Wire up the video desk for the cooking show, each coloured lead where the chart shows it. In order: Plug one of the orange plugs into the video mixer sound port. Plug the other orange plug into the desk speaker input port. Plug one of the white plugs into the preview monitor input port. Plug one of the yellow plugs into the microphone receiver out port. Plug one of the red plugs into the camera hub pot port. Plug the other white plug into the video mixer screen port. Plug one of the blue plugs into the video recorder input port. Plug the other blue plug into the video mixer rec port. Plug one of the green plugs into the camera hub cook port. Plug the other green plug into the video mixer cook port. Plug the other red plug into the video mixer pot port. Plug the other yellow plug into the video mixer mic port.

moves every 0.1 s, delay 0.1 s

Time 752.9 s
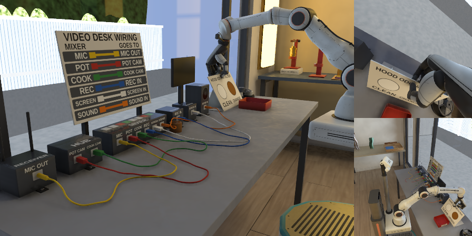C514 R564556689531591474429541558000t524554654i527573656m509562596r486557586l471557577e644480619

R502488499m500500496r499501496l500501497
R502476499m500501496r499501497l500501497
R504461498
R507451495499500499500m500502498r500502498l500501498
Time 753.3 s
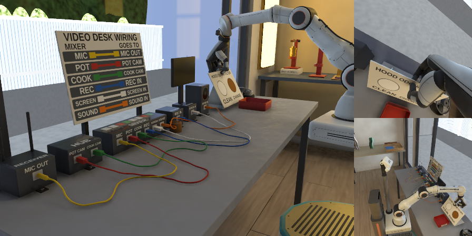C514 R564551689531591474429541558000t524554654i527573656m509562591r486558582l470558574e645479619

R515451490
R523458483498500499500
R532470475497500498500i504483489r499502499
R537483470497500497500
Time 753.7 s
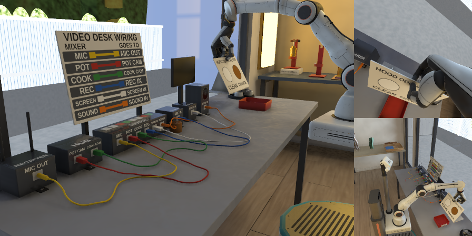C514 R572530683532591473429541557000t524554654i527573656m509564589r486560580l469559572e649474615

R538493465498500497500
R535497460498500497500
R527498456497500496500
R521498452
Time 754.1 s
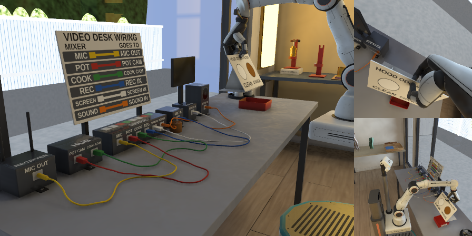C514 R587528667534589471431545557000t524554654i527573656m509564589r485561579l469559572e663461601

R514499449498500497500
R510499447498500497500
R506499446497500496500
R505498447
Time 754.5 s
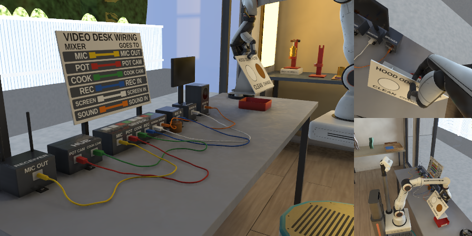C514 R592527644537587469433549556000t524554654i527573656m509564589r485561579l469559572e673454588

R504499447497500497500
R505499446
R505499446497500498500
R505499447497500498500
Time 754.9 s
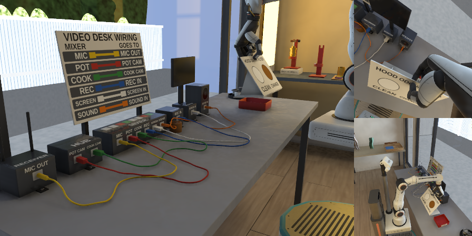C514 R594527621540585467434552555000t524554654i527573656m509564589r485561579l469559572e681452580

R505502448497500497500
R505508449497500497500
R504521455498500497500
R503532464498500497500
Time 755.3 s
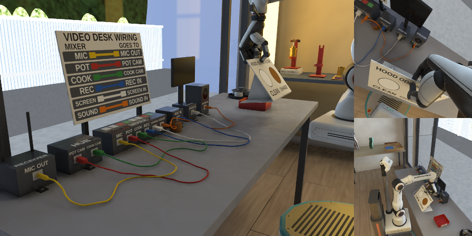C514 R596530599543583465436555553000t524554654i527573656m509564589r485561579l469559572e689451575

R502539478
R502539490498501499500
R501532498
R501523501
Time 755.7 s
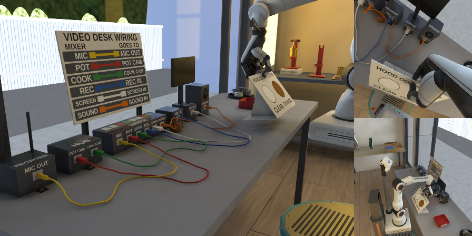C514 R597546591546581463438559552000t524554654i527573656m509564589r485561579l469559572e688451575

R501512501
hold
R501499500500500500500
hold
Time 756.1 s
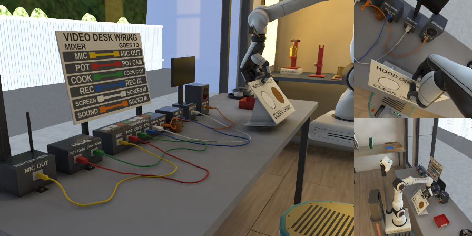C514 R597551591545581463438559552000t524554654i527573656m509564589r485561579l469559572e686451575

hold
hold
R501501500
R501503501
